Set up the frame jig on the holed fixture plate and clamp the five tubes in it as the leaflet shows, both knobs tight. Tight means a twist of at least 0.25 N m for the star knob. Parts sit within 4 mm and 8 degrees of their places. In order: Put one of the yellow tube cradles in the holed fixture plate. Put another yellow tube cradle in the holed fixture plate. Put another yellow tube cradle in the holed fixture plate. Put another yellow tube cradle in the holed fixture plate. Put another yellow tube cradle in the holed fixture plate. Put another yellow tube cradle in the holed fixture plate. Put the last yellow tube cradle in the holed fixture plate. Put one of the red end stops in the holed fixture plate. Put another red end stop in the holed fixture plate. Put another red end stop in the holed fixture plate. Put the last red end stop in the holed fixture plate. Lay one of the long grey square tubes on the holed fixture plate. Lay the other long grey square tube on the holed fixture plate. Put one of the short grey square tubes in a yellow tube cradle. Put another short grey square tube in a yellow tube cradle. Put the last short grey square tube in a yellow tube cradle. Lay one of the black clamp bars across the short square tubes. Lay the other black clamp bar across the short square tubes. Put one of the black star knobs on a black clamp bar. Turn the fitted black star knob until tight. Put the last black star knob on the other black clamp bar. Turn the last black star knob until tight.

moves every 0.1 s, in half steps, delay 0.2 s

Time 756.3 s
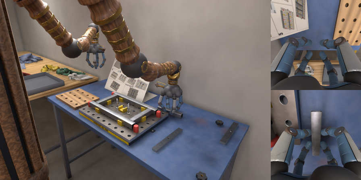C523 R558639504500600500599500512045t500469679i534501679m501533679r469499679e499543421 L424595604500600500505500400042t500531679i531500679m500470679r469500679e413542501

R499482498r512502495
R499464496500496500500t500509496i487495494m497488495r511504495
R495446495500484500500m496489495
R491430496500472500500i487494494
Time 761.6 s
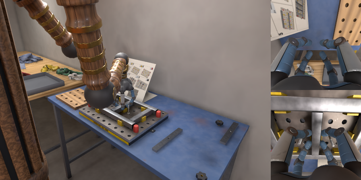C523 R483627496500600500493500600042t500469679i533503678m502530677r469497678e471561392 L424595604500600500505500400042t500531679i531500679m500470679r469500679e413542501

Rt500494500i506499500m499507501r494502500
Rt500492499i508498500m498511501r492502500
Rt500494500i506498500m498512502r493501501
Ri502499500m499506501r497501501
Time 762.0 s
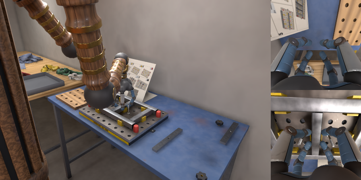C523 R483627496500600500493500600048t500465679i536502678m502533677r465499678e471561392 L424595604500600500505500400042t500531679i531500679m500470679r469500679e413542501

Rm500501501
Rm500498500
R499494498
R501478498
R501462498
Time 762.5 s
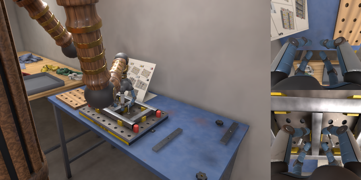C523 R483627496500600500493500600060t500460679i540500678m500540679r460500679e471561392 L424595604500600500505500400042t500531679i531500679m500470679r469500679e413542501

R501456498
R499458496
R499474496
R499490498
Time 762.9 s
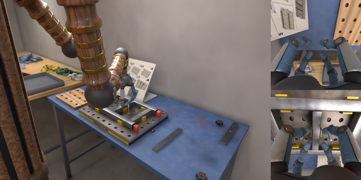C523 R483619497501600501493499600060t500460679i540500678m500540679r460500679e471561392 L424595604500600500505500400042t500531679i531500679m500470679r469500679e413542501

hold
hold
Rt500499500i500500501m500501500r499500500
Rt500490504i516500505m500510503r485500504
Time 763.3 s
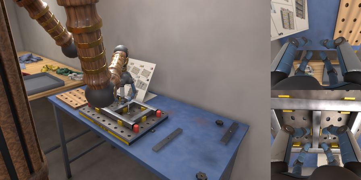C523 R483617497500600500493500600060t500460679i540500678m500540679r460500679e471561393 L424595604500600500505500400042t500531679i531500679m500470679r469500679e413542501

Rt500472506i552500505m500532506r452500506
Rt500446503i583500492m500550503r420500494
Rt500445497i582500478m500557497r415500477
Ri547499481m500541494r442500475
Rt500482496i521500487
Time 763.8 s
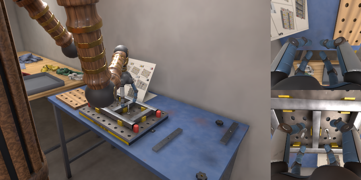C523 R483617497500600500493500600119t500430685i589501685m500569685r415500685e471561393 L424595604500600500505500400042t500531679i531500679m500470679r469500679e413542501

Rt500491497i512500491r489500491
Ri510500492
Rt500498499r497500497
R503496495t500508501m500498500
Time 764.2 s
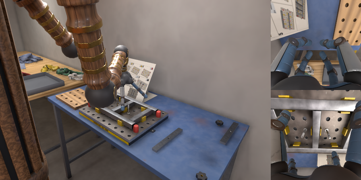C523 R483617497500600500493500600195t500390679i642500662m500609679r356500660e471561393 L424595604500600500505500400042t500531679i531500679m500470679r469500679e413542501

R513488493501498502500t500515501m500492500
R526478489501496502500t500513500m500489500
R551476483500492500500t500508499m500489499
R575482477500488500500t500505499m500490499
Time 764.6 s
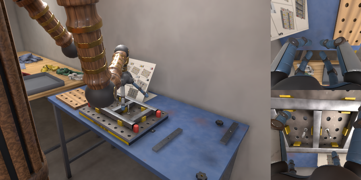C523 R484616496500600500492500600189t500397680i646500658m500606679r354500658e471561393 L424595604500600500505500400042t500531679i531500679m500470679r469500679e413542501

R591486470500486500500t500505500m500489500
R599488468499486498500t500505500m500488500
R599490468498486499500t500507500m500488500
R599490468498486501500t500508500m500488500
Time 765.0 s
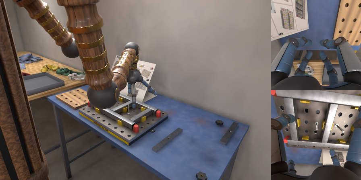C523 R500612492499600501483499599165t500407679i646500658m500591679r354500658e474561391 L424595604500600500505500400042t500531679i531500679m500470679r469500679e413542501

R599488468500486500500t500508500m500488500
R602488470499488498500t500507500m500488500
R601488468499488498500t500507500m500488500
R599490468499486498500t500508500m500488500
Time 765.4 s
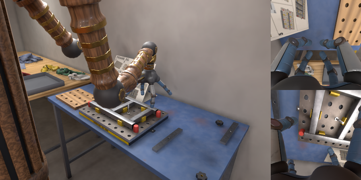C523 R522610485499600500472500596141t500416679i646500658m500577679r354500658e479560392 L424595604500600500505500400042t500531679i531500679m500470679r469500679e413542501

R599490468499486498500t500509500m500488500
R599490468499486498500t500508500m500488500
R599488468502486499500t500511500m500488500
R599488468500488500500t500512500m500488500
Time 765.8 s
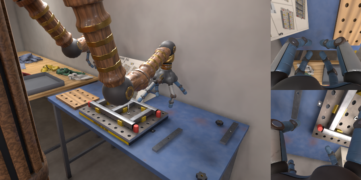C523 R544608479499600500462500592116t500426679i646500658m500562679r354500658e487558394 L424595604500600500505500400042t500531679i531500679m500470679r469500679e413542501

R599488468499488498500t500512500m500488496
R599488468499486498500t500512500m500488491
R599488468501486498500t500512500m500490489
R599488468501486498500t500512498m500489488
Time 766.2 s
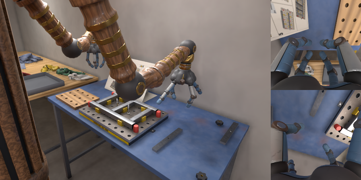C523 R567606472499600500452500588088t500440679i646500658m500548678r354500658e497554397 L425595604500600500505500400042t500531679i531500679m500470679r469500679e413542501

R599490468499486498500t500512493m500495494
R599488468499486498500t500511490m500496496
R599488468501488498500t500510488m500497498 L499498498
R597488469501488498500t500509494m500499498
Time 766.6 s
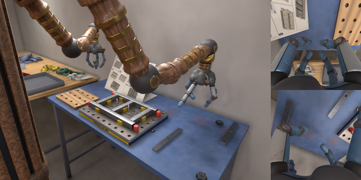C523 R590604465499600500442500581058t500456676i646500658m500534664r354500658e510548399 L425595604500600500505500400042t500531679i531500679m500470679r469500679e413542501

R598488471499486498500t500502501i498500501m500494497r503500503
R598488471499486498500t500498501i500500499m500499500r499500500
R592488472501488498500t500500496i501500499
R580488475501488498500t500503495r499500499
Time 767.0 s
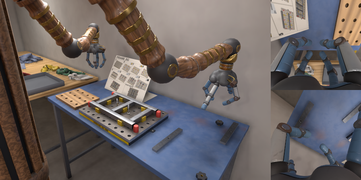C523 R612602459498600499433499575044t500467667i645500658m500531662r354500658e526538401 L425595604500600500505500400042t500531679i531500679m500470679r469500679e413542501

R559490481501492498500t500501499m500499500
R538492486501496496500t500502499i496500504m500494497r502500501
R515494494t500499500i499500500m499500500r499500499
R502494499499498498500t500502498i498500501m500498499r499500499
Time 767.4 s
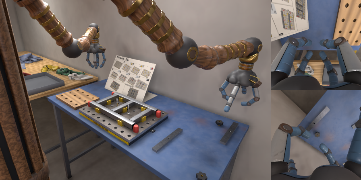C523 R631600453498600500427499568043t500467664i646500657m500531662r355500659e540525402 L425595604500600500505500400042t500531679i531500679m500470679r469500679e413542501

Rt500500499i501500499m500503502r495500496
Rm501500500r496500497
Rt500501500i503500497m500502501
Ri505500496m500502501
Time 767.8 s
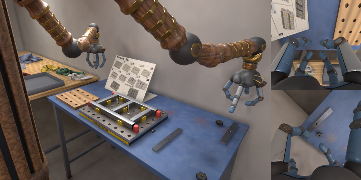C523 R633599453499600500426500567041t500468662i641500662m500529662r356500660e541523402 L425595604500600500505500400042t500531679i531500679m500470679r469500679e413542501

R496498499r499500499
R494498500r498500498
R494498500
hold
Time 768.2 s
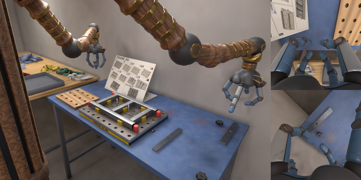C523 R633600453499600500426500567042t500469662i644500659m500530663r356500659e541524402 L425595604500600500505500400042t500531679i531500679m500470679r469500679e413542501

hold
R498498499r497500497 L498500499
R498504499e506496507 L498506499e502502508
R498516499e506510507 L498518499e504514507
R496532499e506524507 L498532499e504528507
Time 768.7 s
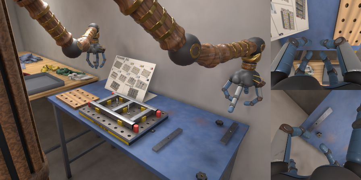C523 R633600453499600500426500567042t500469663i645500659m500531663r356500659e541524402 L425595604500600500505500400042t500531679i531500679m500470679r469500679e413542501

R498542499e506530507 L499542498e502536506
R498550499e506530507 L499552498e501538504
R498548499e508530506 L498550499e502536506
R498540499e505532505 L498540499e502536506
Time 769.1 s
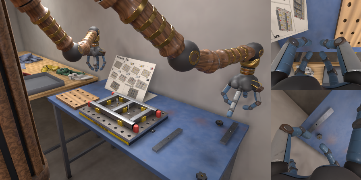C523 R633607453499600500426500567042t500469663i645500659m500531663r356500660e541530403 L425602604500600500505500400042t500531679i531500679m500470679r469500679e413549501

R498538499e505532505 L498538499e502536506
R495538497e506532507 L498540499e502536506
R497536497e506530507 L498538499e504536507
R498536499e508530506 L498538499e504536507
